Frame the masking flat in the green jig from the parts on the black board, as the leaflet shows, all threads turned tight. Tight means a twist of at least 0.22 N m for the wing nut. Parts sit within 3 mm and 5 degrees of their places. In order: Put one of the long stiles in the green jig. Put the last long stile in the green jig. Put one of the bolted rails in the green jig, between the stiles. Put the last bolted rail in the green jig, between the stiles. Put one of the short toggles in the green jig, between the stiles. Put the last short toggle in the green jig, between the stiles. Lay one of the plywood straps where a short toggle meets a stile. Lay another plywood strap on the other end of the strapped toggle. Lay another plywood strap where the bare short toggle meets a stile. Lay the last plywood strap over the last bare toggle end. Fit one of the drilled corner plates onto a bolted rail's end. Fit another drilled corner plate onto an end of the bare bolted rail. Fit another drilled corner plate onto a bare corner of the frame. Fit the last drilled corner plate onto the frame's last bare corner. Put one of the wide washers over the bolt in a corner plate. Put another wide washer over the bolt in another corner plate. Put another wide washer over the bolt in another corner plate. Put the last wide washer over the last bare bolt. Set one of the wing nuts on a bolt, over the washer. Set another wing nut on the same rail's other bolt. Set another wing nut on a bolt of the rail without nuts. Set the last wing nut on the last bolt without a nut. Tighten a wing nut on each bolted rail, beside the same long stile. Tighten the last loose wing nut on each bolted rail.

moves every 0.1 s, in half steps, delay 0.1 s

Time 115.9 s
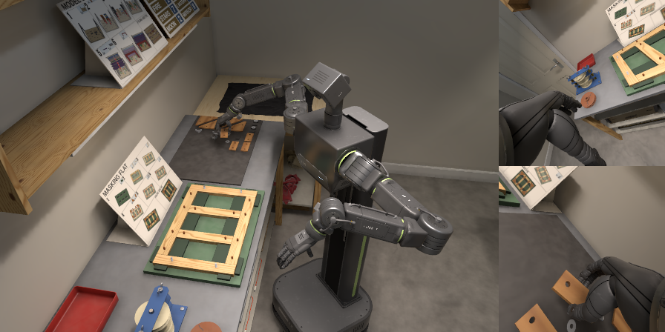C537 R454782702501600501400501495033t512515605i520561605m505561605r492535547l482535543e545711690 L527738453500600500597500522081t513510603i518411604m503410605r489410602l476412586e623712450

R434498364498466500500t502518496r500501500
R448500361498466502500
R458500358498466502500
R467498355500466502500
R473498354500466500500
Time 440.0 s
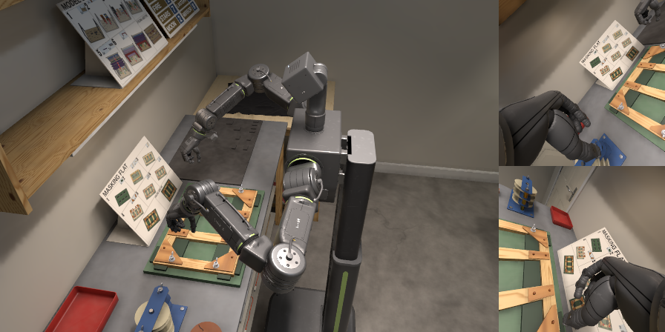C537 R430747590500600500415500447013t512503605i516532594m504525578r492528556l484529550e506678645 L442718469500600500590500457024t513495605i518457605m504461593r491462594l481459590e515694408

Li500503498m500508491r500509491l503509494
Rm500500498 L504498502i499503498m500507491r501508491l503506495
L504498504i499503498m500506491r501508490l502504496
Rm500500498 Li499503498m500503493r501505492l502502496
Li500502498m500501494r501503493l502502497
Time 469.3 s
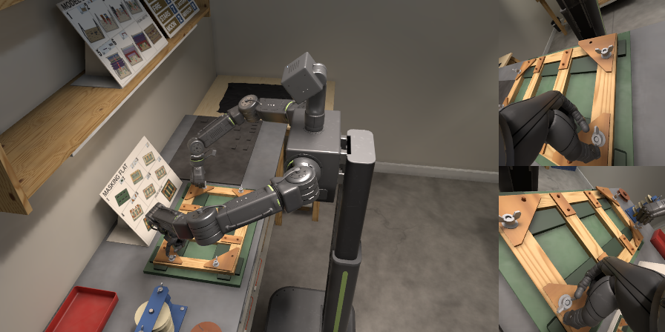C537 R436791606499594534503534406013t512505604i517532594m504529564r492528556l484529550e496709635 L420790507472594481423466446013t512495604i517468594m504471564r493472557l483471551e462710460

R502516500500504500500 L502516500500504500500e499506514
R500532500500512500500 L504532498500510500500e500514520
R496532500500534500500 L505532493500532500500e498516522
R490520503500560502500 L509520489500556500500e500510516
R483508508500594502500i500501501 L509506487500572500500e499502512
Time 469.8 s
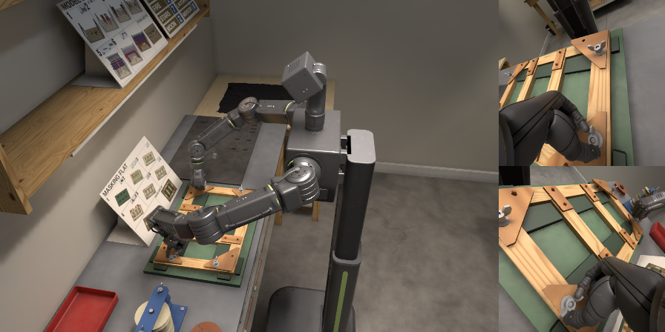C537 R436795606503594534493534406013t512504604i517531593m504529564r492528556l484529550e495711634 L421795507471594483418466454014t512496604i517468594m504471564r493472557l483471551e462711462

R479500512500620502500t502500501i500502502 L509500487500568500500e499498508
R480500518500636500500e499474508 L504498496500526500500
R482500522500644500500t504500500i500503502e494466505 L501498506500474500500t498498501i500501500
R486500525500646502500 L494494517500418500500t496496501
R491498527500646502500t504500499 L488488521500380500500t495495501
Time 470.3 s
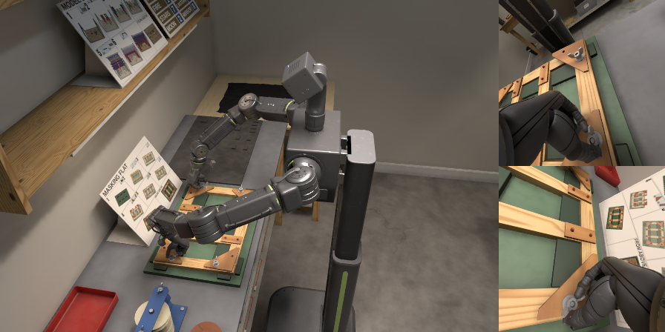C537 R433796608529594521425535445014t513504605i517533595m504529564r492528556l484529550e496707635 L421795506468594490410466471014t513496605i517468594m504471564r493472557l483471551e462711463

R497498528498646502500i500500501e500486504 L482482520500360500500t496497500e503494486
R503498528498646502500t502499500i500498499e502496504 L478480516500352500500t498501500e502486482
R511498527500648502500t501501500i499496497 L475478513500348502500t502503500e500478480
R515498525502648502500 L472480505502348502500e500476478
R520498522502648502500 L472484499502348502500t503502500e500472480
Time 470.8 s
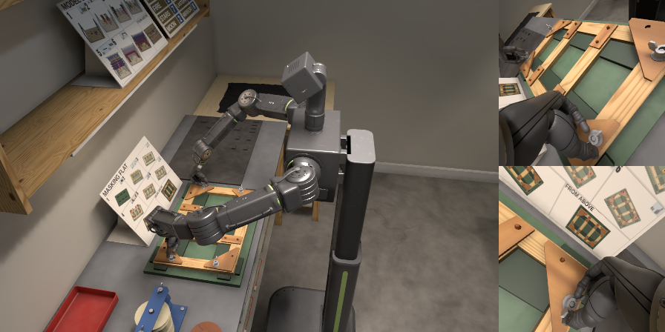C537 R433796613532594486413535536015t513504604i517533595m504529564r492528556l484529550e496703637 L417792509491594466475465410012t510495605i517469594m504471564r493472557l483471551e462709460

R524498518502648500500 L473490493502348502500t502501499e499470486
R529498513502648500500 L475494486502346502500i500499500e497468492
R531498507502644500500 L478496482502346502500e496468496
R528498503502626498500 L482498478502348502500e496470500
R522498500500598498500 L487498473502348502500e496474502
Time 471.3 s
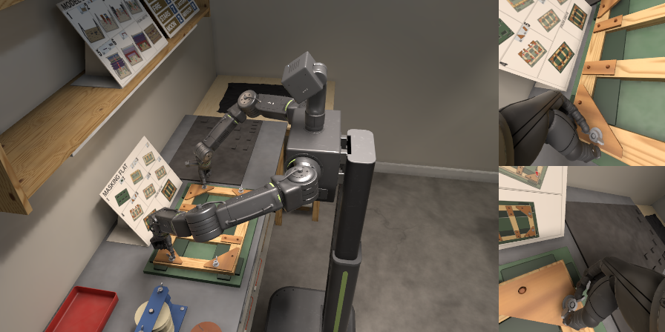C537 R436796616505594466485534593014t512504604i516531593m504529564r492528556l484529550e495704636 L413791507525594475568465435014t513496604i517468594m504471564r493472557l483471551e462703457

R510496499500540498500t500501501i501502502 L493498471500348502500
R498496498500480498500t501502501i501503502 L499498470500352502500
R486492497500422500500t501503501i501504503 L504498476500378502500
R478486496500382500500t502503501i500501500 L504498481500410502500
R475482492500360500500i500499499e505486512 L505498489500448500500
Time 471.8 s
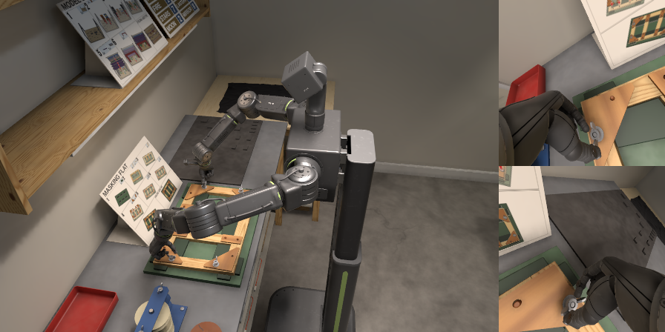C537 R436795615504594466489534593014t512505605i517534595m504529564r492528556l484529550e495704635 L412790502533594508592466520014t513496604i517468594m504471564r493472557l483471551e462699456

R475480486500350500500t500499500e505484510 L504498496498474500500e495498511
R480480480500348500500e503488508
R483480476500348500500t499498499e505488506
R489484473498348502500e502500504
R493490471498348502500e502508500
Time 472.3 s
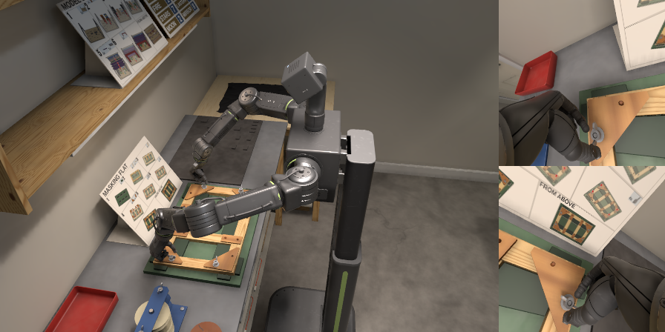C537 R433792613533594487414535537013t513505605i517532594m504529564r492528556l484529550e496701638 L412790502532594513587466536014t513496604i517468594m504471564r493472557l483471551e462699457

R501494470498348502500e498520496
R507496469498348502500e499526494
R513498471498348502500e499532492
R519498472498348500500e499534488
R524498478498346500500e492532483
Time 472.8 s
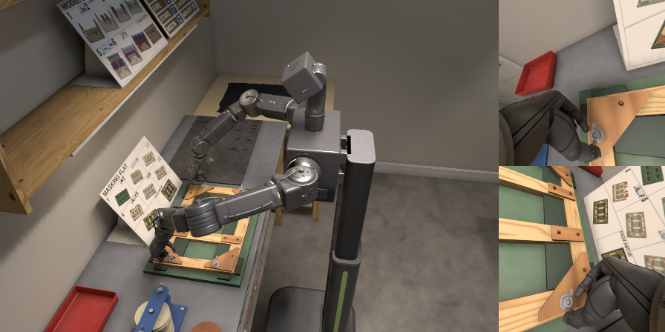C537 R433791608527594522426535442014t512504604i517532594m504529564r492528556l484529550e497704637 L412790502532594512587466536014t513496604i517468594m504471564r493472557l483471551e462699457

R528498483498352500500e492528483
R525498487498378500500e490520483
R519498492498410500500e490514485
R512500497500448500500
R506498499500474500500
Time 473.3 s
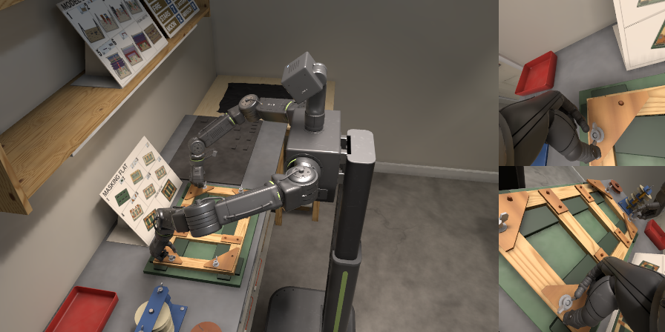C537 R436791606501594534497534406014t512504604i517532594m504529564r492528556l484529550e496708635 L412790502532594512587466536014t513496604i517468594m504471564r493472557l483471551e462699457

R504498500
hold
hold
hold
R502518500500504500500 L504518500502504500500
R502534500500512500500 L504532500502512500500
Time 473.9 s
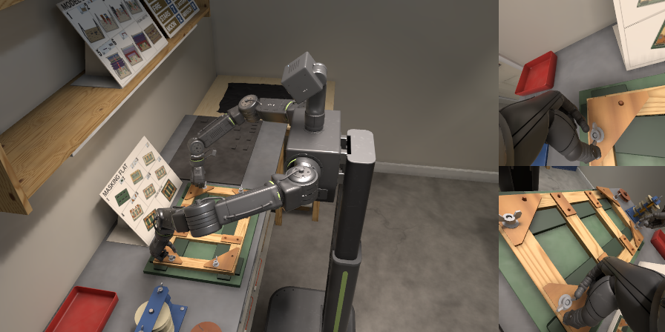C537 R436791606499594534504534406014t512504604i517532594m504529564r492528556l484529550e496709635 L412790502532594512587466536014t513496604i517468594m504471564r493472557l483471551e462699457

R496534500500536500500 L503532506502534500500
R490520501500562500500 L499518512500562500500
R482506506500594502500e500494504 L500506520500594500500e499508506
R481500512500620502500e501482508 L503502528500620502500e497510506
R480498518500636502500t502501500e501474510 L507500531500636502500i500498502e499514506
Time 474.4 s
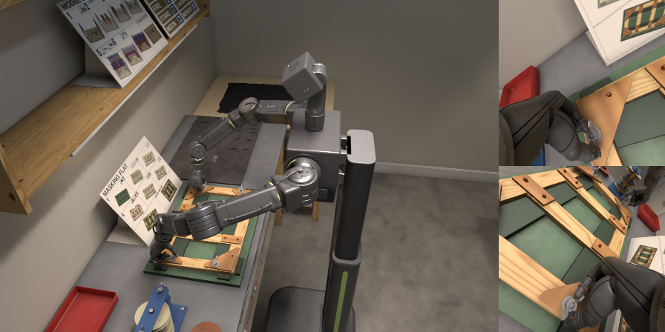C537 R435796606512594533469535412014t511504604i517532594m504529564r492528556l484529550e496711634 L412795503535594500594465501014t513496604i517469593m504471564r493472557l483471551e462702458

R482498524500644502500t504502500e499472508 L511500531500644502500i500497503e502524504
R487498527498646502500t506502501i500499501e496470504 L517500528502646502500e502530504
R493498529498646502500t506501501 L524500524502648500500i501497503
R499498528498646502500t506503501 L530500519502648500500i501497504
R505500528500648502500t504502501 L534500515502648500500i501496504
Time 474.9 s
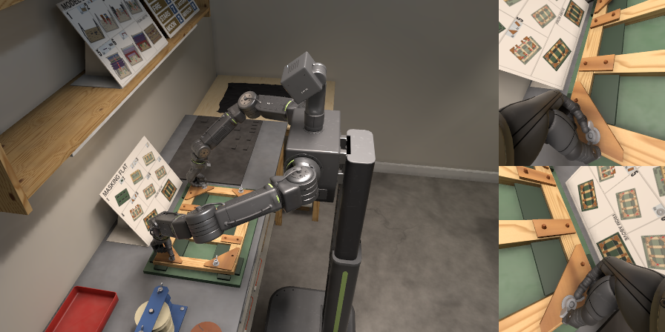C537 R432796610534594508409535479014t514504605i517532595m504529564r492528556l484529550e496705636 L413795507519594470551465421013t513496604i516469593m504471564r493472557l483471551e462706458

R511498527500648502500e493490495 L535500509502648500500i501495504e500530520
R517498524500648502500t497499499i500501499e493494493 L537500504502646500500i501493504e498524522
R520498522502648500500t496499498i500503499e491500491 L536500496502646500500e496516524
R524500518502648500500t495499498i500503500e491506489 L533500489502646498500i500499499e496512524
R527498513502648500500i500502499e491510487 L528500483500646498500t499499500i500504496e494508525
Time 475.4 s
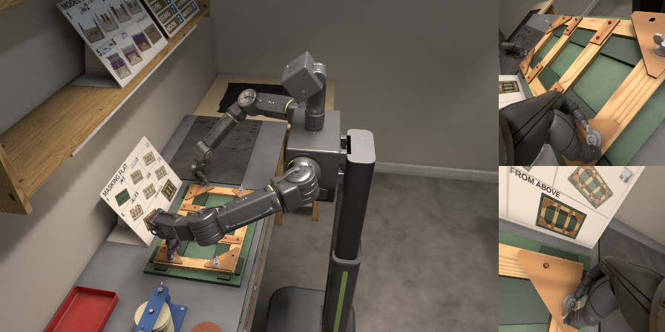C537 R434796614524594474436535568014t510504604i517533594m504529564r492528556l484529550e496702636 L418795508484594469458465416017t513497604i517464597m504471564r493472557l483471551e463711460

R531498509502644500500t502499499i500501500e491512487 L524498479500644498500t499498500i500507494e494504523
R528498503502626500500t506498500i500499500e491512487 L518498480500626500500i500510492e494500519
R524498500502596500500e491512487 L512496483500598500500t498496501
R512498499500538500500e495506492 L505496493500540500500t497494501i499509493
R498496498500478498500t504504502i500498501e498500496 L500494504498478498500t497492501i498507495
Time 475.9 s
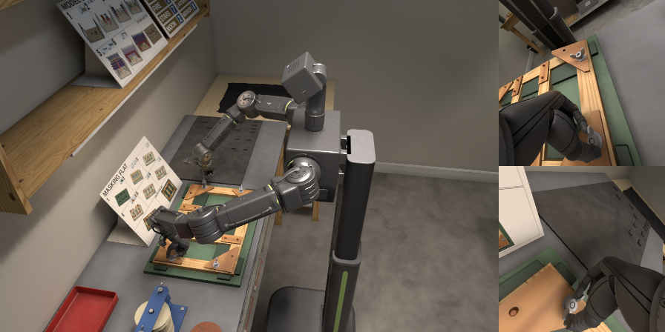C537 R438796616495594466511534593016t511503603i517533594m504529564r492528556l484529550e495704635 L421795505466594493409466478012t513496605i517471591m504471564r493472557l483471551e462711463

R484492498500420498500t505508502i500497501 L493492515498420500500t496494500i499502500
R476486496500382500500t505511501i500497500 L488488521500380500500t496498500i500496505
R473484493500360500500i500499499e505484510 L484484522500360500500t497503499i501494505
R475480488500352500500t503505499i500501499e505482510 L478480518500352500500t502508499i501494504e504488481
R478480482500348502500t501498499e505484508 L475478513500348500500t503505500e500480480
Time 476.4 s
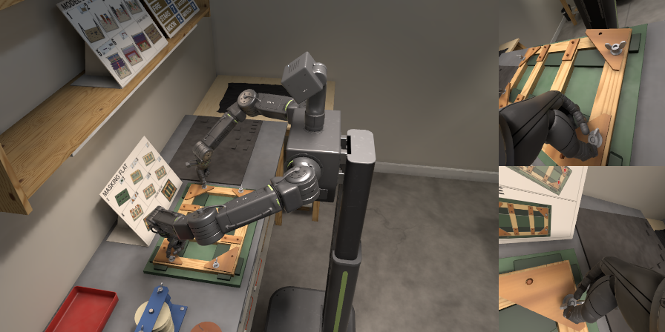C537 R435795615518594470454535582006t516511605i517530594m504529564r492528556l484529550e495703636 L419794508478594473439465429010t509493605i516471593m504471564r493472557l483471551e462711462

R482480478500348502500t500491499e505490508 L470480505502348502500t503501500e502474478
R489484471498348502500t496491500e504500504 L472484499502348502500e498472480
R493488469498348502500t496495500e502510500 L473490493502348502500e498470484
R501494468498348502500e502520498 L475492486502348502500e497468490
R507496469498348502500e501528494 L478496482502348502500e495468494
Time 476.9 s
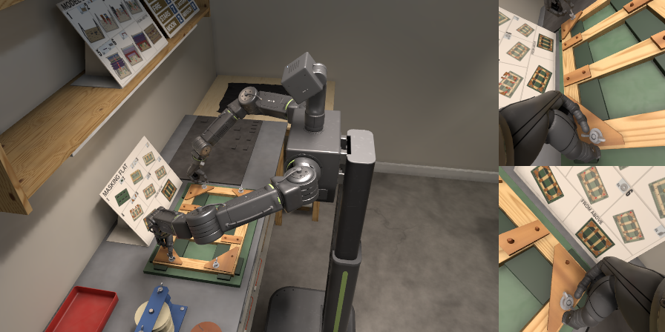C537 R432792611535594501406535498014t513504604i517532594m504529564r492528556l484529550e496700637 L415791508513594467534465413013t512495605i517468594m504471564r493472557l483471551e462706457

R513498471498348502500e499534492 L482496478502346502500e496472498
R519498474498348500500e499536488 L487498473500346502500e496474500
R524498478498346500500e492534485 L493498471500346502500e499480506
R526498483498352500500e492528483 L501498470500352502500e497488506
R525498487498378500500 L503498474500378502500e497496506
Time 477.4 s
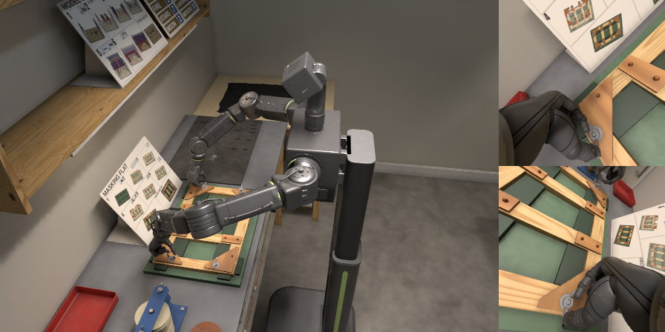C537 R434791607516594531457535417014t512504604i517532594m504529564r492528556l484529550e496706636 L412791504535594496593465488013t512495605i517468594m504471564r493472557l483471551e462700456

R519498492498410500500 L504498481500410502500e497500508
R512498497498448500500 L505498489498448502500
R508498499500474500500
hold
L502498500500498500500
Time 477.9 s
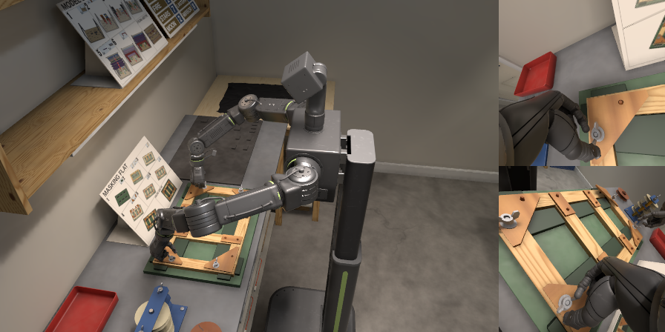C537 R436791606499594534503534406014t512504604i517532594m504529564r492528556l484529550e496708635 L412791502531594513587466535013t512495605i517468594m504471564r493472557l483471551e462698457

hold
hold
R502518500500504500500 L502518500500504500500
R500534500500512500500 L502534502500512498500
R496532500500534500500 L501532508500534498500
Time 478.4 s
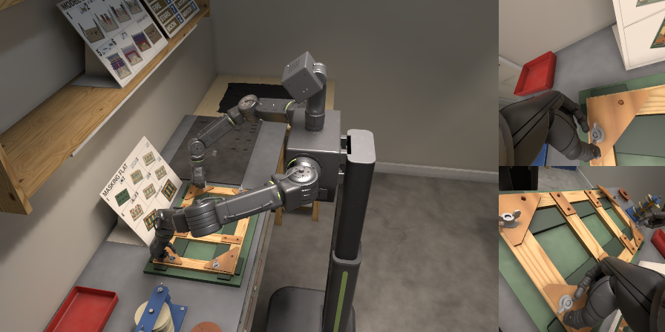C537 R437793606499594534503534406014t512504604i517532594m504529564r492528556l484529550e496708634 L412792502532594512588466534013t512495605i517468594m504471564r493472557l483471551e462699457

R488518503500562502500 L499520512500560500500
R483506508500596502500 L500506520500594500500e500508504
R479502512500620502500t501501501i500501501e501484508 L505502526502620500500e500508504
R480500518500636500500t503502501i500502501 L507500531502638500500i500498502e501514506
R482500522500644500500 L511500531502644502500i500497503e502522504
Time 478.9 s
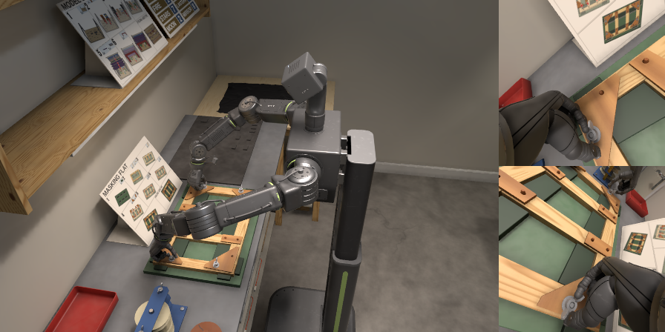C537 R434796606518594530452535419014t511503604i517531594m504529564r492528556l484529550e496710634 L412795504535594494592465483013t513495605i516469593m504471564r493472557l483471551e462702458

R487500527500646502500t505503501i500502502 L517500530502646502500i500496504
R493498529500646502500t505502500i500502502 L523500526502646502500i500494505
R499498528498646502500t506501500 L528500521502646502500i500493506
R503498528498646502500e505498506 L534500517502646500500i501491506
R509500527500648502500e502504502 L535502511502646500500i502490506
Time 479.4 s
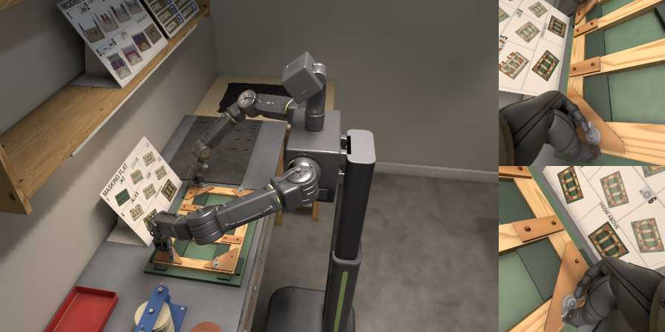C537 R432796611535594501406535498014t513505605i517534595m504529564r492528556l484529550e495703636 L414795508512594467533465412013t512496605i517469594m504471564r493472557l483471551e462707459

R515498527502648502500t498499499i500498498 L539502504500646500500i502491505e498522522
R522498522502648502500t497499499 L538502496500648498500i502492504e497516526
R526498518502648500500t496499499i500497497 L533498489500648498500i499502498e495508527
R529498513502648500500t498500500i500496497 L526498483500646498500i498509493e494506525
R531498507502644500500t501501500i499495496 L522496482500644498500t497499499i498511492e496502520
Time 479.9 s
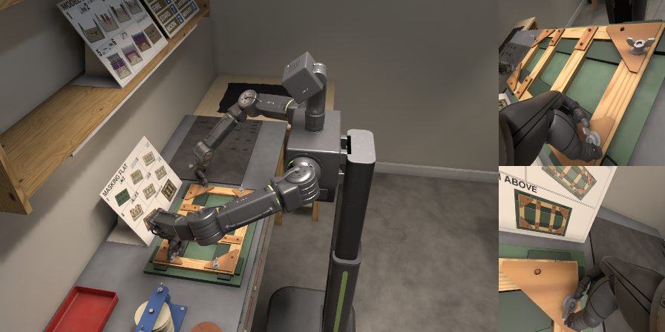C537 R435796615518594470451535580015t509504604i517533594m504529564r492528556l484529550e496704636 L419796508478594473442465427018t515497605i518461598m504471564r493472557l483471551e462711461

R528498503502626498500t505502501i499495497 L516496480500626498500t494499499i500511492e496500517
R524498500502598498500t509502501 L510496483500598498500t491498499i500510492e495498515
R510498499502540498500t509505501i499498499 L505494493500540498500t488495500i500510492
R498496500500480500500 L499494506500480498500t488492499
R484492500500420500500 L492490519498420500500t489491500i499509493
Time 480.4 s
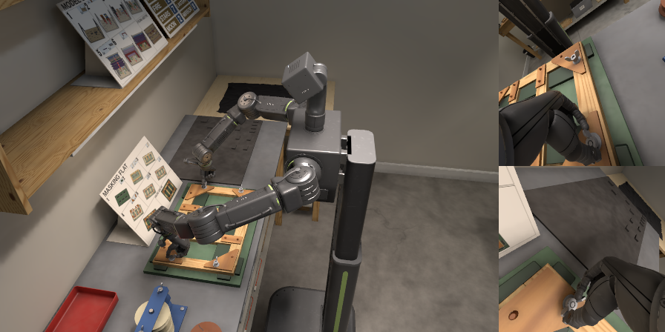C537 R438796615496594466512534593011t514506605i516529592m504529564r492528556l484529550e495705635 L422796505466594493409466479018t511498604i517465595m504471564r493472557l483471551e462711463

R478488500500386500500t497497500i501503502 L486486525498386500500e500498498
R478488498500390500500t494494499 L484482524500392500500e498494496
R484490498500414500500 L486484518500414500500
R489492495500436500500t498498500 L491488511500434500500t515504500i500497504
R495492492500446500500t501501500e502492502 L495490507500444500500t517506499i501495505
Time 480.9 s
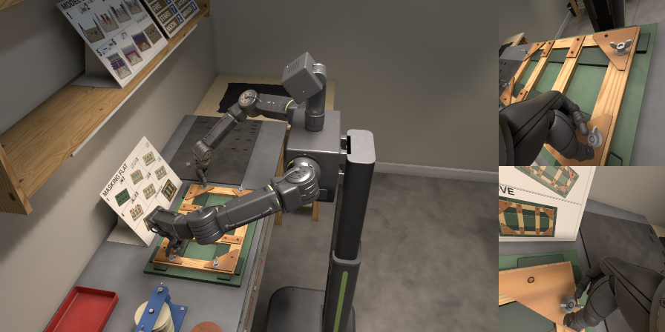C537 R434795615518594470453535581015t510503604i517532594m504529564r492528556l484529550e496704637 L419794508478594473440465428007t503492604i516473589m504471564r493472557l483471551e462711462

R495492492500448502500t502502500e496492498 L494492505500448500500t517506499
R495490492500444502500 L492492503500444500500t504503499
R491488487500418500500 L486490501500418502500t496500500
R488486481500388500500 L478486500500388502500t493498501e501480486
R491486473500364500500 L474486497502364502500t494498501e498472484
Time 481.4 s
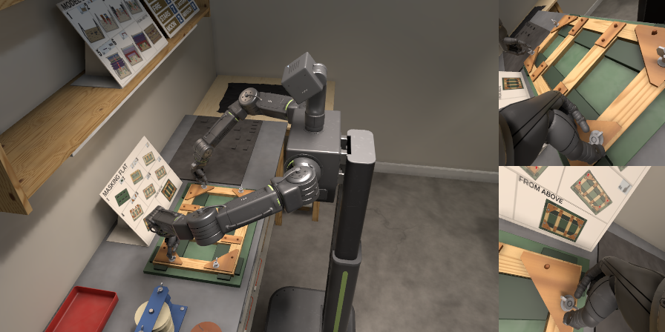C537 R433793614529594481422535552014t512504604i517532594m504529564r492528556l484529550e497702638 L417792509492594466478465409015t517497604i517468594m504471564r493472557l483471551e462710460

R495490470500352500500 L473490493502352502500e499464488
R501494470500348500500 L477494486502348502500
R507496469498348502500 L478496482502348500500
R513498473498348502500 L484498478502348500500
R520498476498348502500 L487496473502348502500e494476503
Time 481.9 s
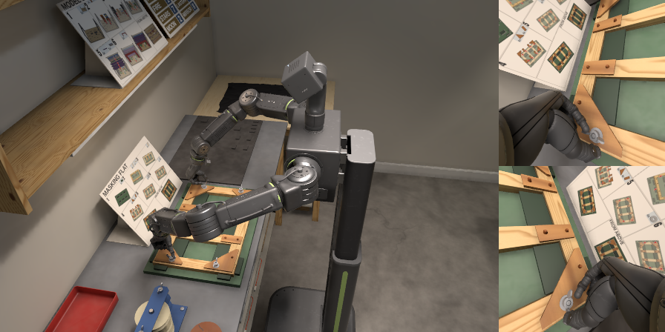C537 R432791609532594516416535459014t512504604i517532594m504529564r492528556l484529550e497703637 L413791507525594475567465435013t513496605i517468594m504471564r493472557l483471551e462703457

R526498479498346500500 L495496470500346502500e495474507
R526498483498352500500 L499498470500352502500
R525498487498378500500 L504498476500378502500
R519500492498410500500 L504500481500410502500
R512498497500448500500 L505498489498448500500
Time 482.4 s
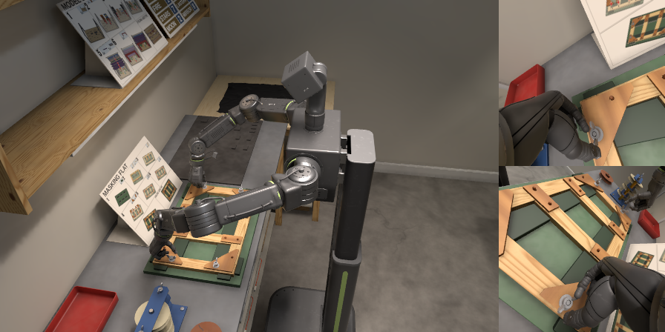C537 R436791606504594534488534407014t512504604i517532594m504529564r492528556l484529550e497709636 L412791503534594508592465520013t513496605i517468594m504471564r493472557l483471551e462699457

R506498499500474500500 L503498494498474500500
R504500500
hold
hold
hold
R502516500500504500500e491506489 L504518502500504500500
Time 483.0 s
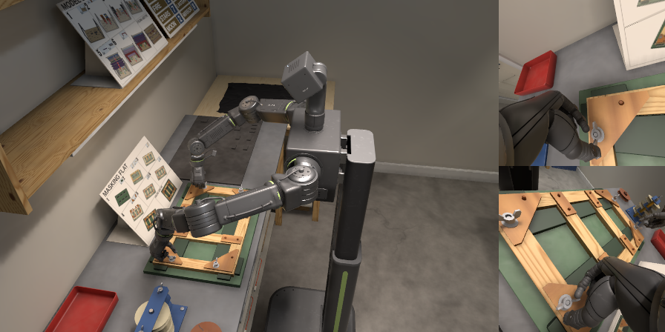C537 R436792606499594534503534406014t512504604i517532594m504529564r492528556l484529550e496710635 L412791502532594513587466536013t513496605i517468594m504471564r493472557l483471551e462699457

R502532500500512500500 L502534504500512500500
R496532500500536500500 L501534508500534500500e498520516
R490518501500562500500 L499518512500562500500e497510512
R483506508500594500500 L502508520502594500500e499508506
R479500512500620502500 L505504528500622500500i500494506e500512504
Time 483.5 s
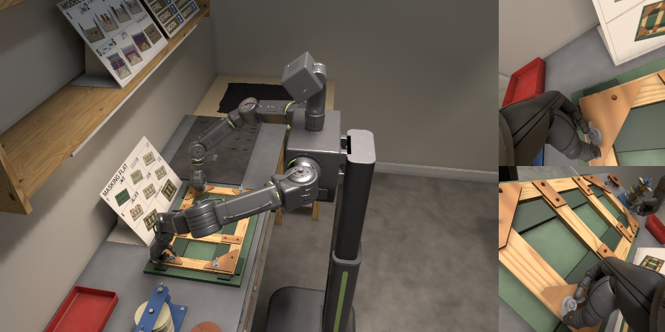C537 R435796606507594534483534408014t512504604i517532594m504529564r492528556l484529550e496711633 L412795502534594506592465516012t513496605i517471591m504471564r493472557l483471551e461701459

R480498518500636502500t501500501 L507502531500638502500i500492506e500520504
R482498522500644502500t503500501 L511500531500644502500i501491507e502526504
R486498525500646502500t505501501i500499499 L517500530502646502500i502489507e504532504
R491500529498646502500t506500501 L523500528502646500500i502489507e505536508
R499500530498646502500t507499500 L528502523502648500500e505538512
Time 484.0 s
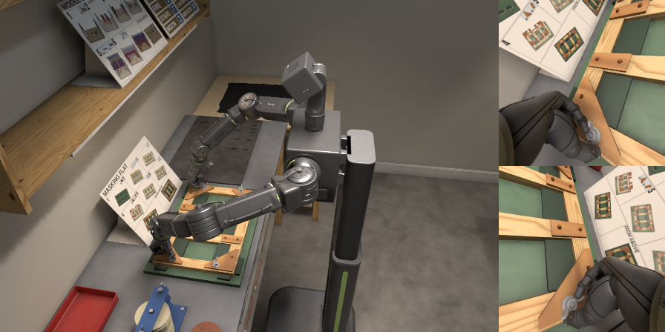C537 R432796609532594515415535462014t511504605i517532594m504529564r492528556l484529550e496707636 L413795506525594475566465434013t513496605i516469593m504471564r493472557l483471551e462704458

R505498530500648502500t508498500 L534502519502648500500i501489507e504536516
R511498529500648502500t507497499 L537500512502648500500i500490506e502532518
R517498526502648502500t504497500i500500501 L534498503502646500500i499504498e500524520
R520498522502646502500t500498500 L532498495502646500500t499499499i499509494e498520522
R524498518502646500500t496501500 L529498489502646498500t497499499e496514524
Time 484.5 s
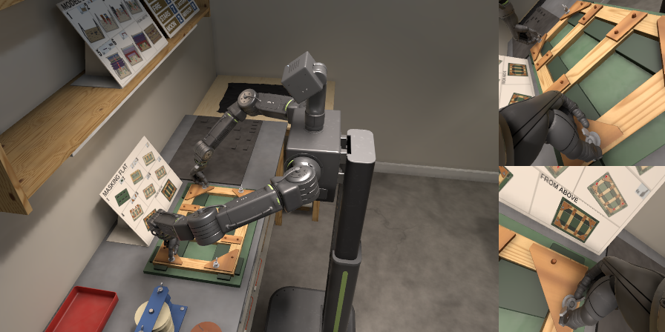C537 R433796614528594480423535553017t516501605i517532594m504529564r492528556l484529550e496702636 L418796509491594466476465409018t515497605i517461599m504471564r493472557l483471551e463710460

R527500513502646500500t493503500 L524498483500646498500t494499499e494508525
R531500509502644498500t493505499 L520498482500644498500t490498499i500502499e494502523
R528500503502628498500 L514496482500628500500t487496499i500502499e494498519
R524500500502598498500 L511496487500600500500t485495499i500503498
R512498501502540498500t508501501i500500499 L506496497498540498500t484493499i500504497
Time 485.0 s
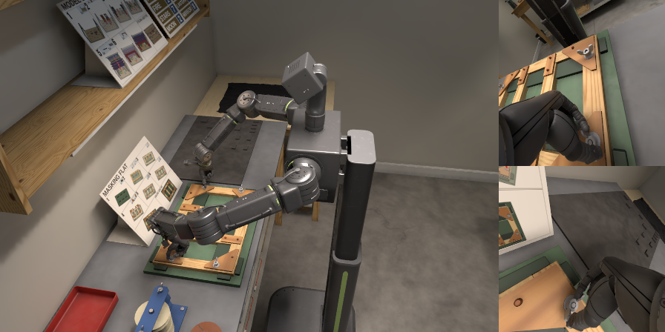C537 R437796615499594465501535594014t507504604i517532595m504529564r492528556l484529550e495704635 L421796505467594489412465468015t514497604i517467595m504471564r493472557l483471551e462711463

R500498502500484500500t514500501i500499498 L501496510498486498500t484491499i500504497
R492496503500452500500t517500500i500498497 L498494518498454500500t486489499i499503497
R490496503500442500500t516498500 L496492520500446500500t489490499
R488494503500446500500i500499499 L494490521500446500500
R490494503500448500500t503500500i500501501 L494490523500448500500e497496506
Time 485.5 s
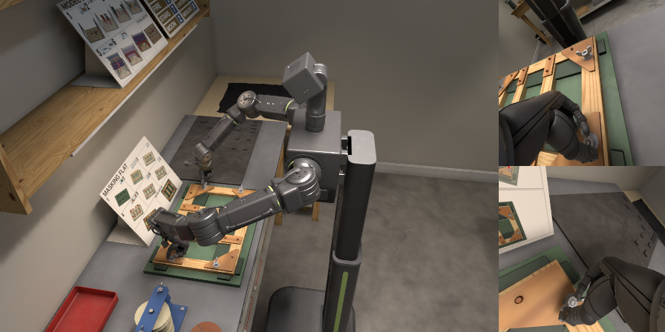C537 R437796615504594466490534594014t521503605i517531592m504529564r492528556l484529550e495704635 L421796505469594485416466459012t508495605i516469593m504471564r493472557l483471551e462712462

R490494503498450500500t495501501i500501502 L494490521500448500500
R492494503498450500500t491501500 L494488521500450500500
R492494501498450500500t494501500 L492486519500450500500
R492494499500450500500t501500499e502492502 L490486519500450500500
R494494499500450500500t504500500e496492498 L490486517500450500500
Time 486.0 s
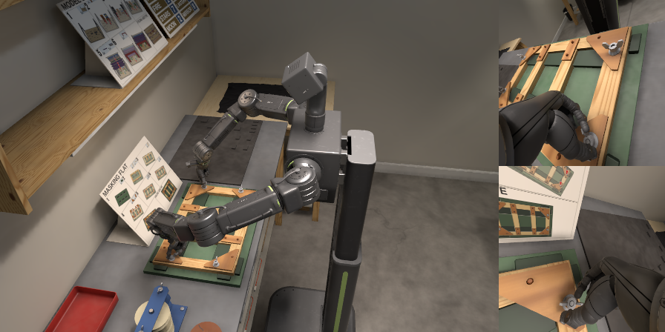C537 R435795615516594469458535584014t516504605i517532594m504529564r492528556l484529550e496703636 L420795507477594475435466432011t507493605i517468594m504471564r493472557l483471551e462711461

R494494497500450502500 L489486515498448502500
R494494497500450502500t502500500 L489486513498448502500
R494494497500444500500 L487486513498444502500
R491490489498418500500 L481484512500418500500t513505500i500500501e498484496
R488486481498386500500 L475482509500386500500t516508499e497474492
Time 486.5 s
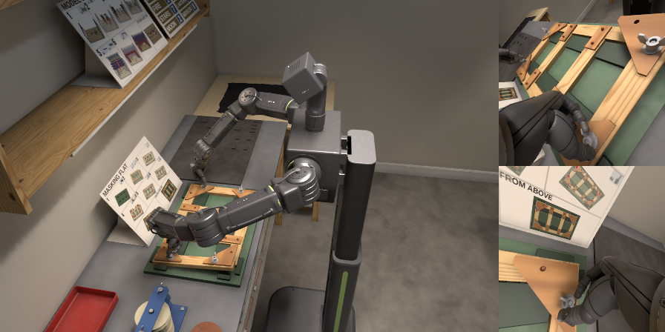C537 R434793614526594478430534563014t521504605i517532594m504529564r492528556l484529550e496701637 L419793508488594468465465413010t505492604i516468593m504471564r493472557l483471551e463710460

R489488475498364500500 L470484501500362500500t516510499i500499502e497468488
R493490473500352500500 L471488493500352502500t505504499e497466488
R501494470500348502500 L474492484500348502500t496498500i500500499e497466490
R507494469500348502500 L478494480502348502500t492495501e496464496
R515498470498348502500 L483498476502348502500e496468500
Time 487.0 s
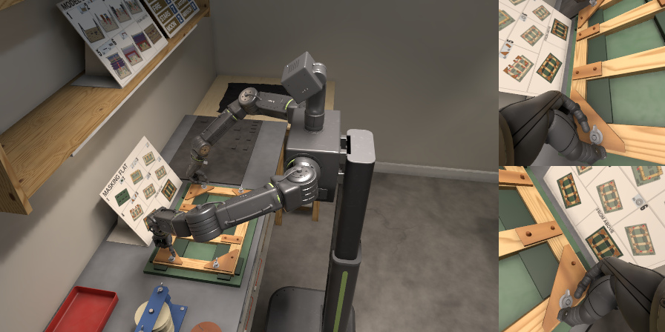C537 R432792610534594508409535478014t521504605i517532594m504529564r492528556l484529550e496701637 L414791508520593470552464422017t518499604i517468594m504471564r493472557l483471551e462704458

R519498474498348502500 L487498475502348502500
R524500478498346500500 L495498472500346502500e500494498
R526500483498352500500 L499498470500352502500e502506496
R525498487498378500500 L503498474500378502500
R519498492498410500500 L504498480500410502500
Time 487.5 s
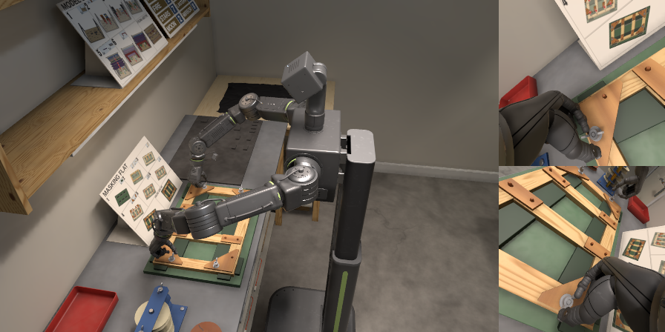C537 R435792606510594533474535410015t521504605i517532594m504529564r492528556l484529550e496707636 L412791503535594503593465506014t513496605i517468594m504471564r493472557l483471551e462700456

R512498497500448500500 L505498489500446502500
R508498499500474500500 L504498496498474500500
hold
hold
hold
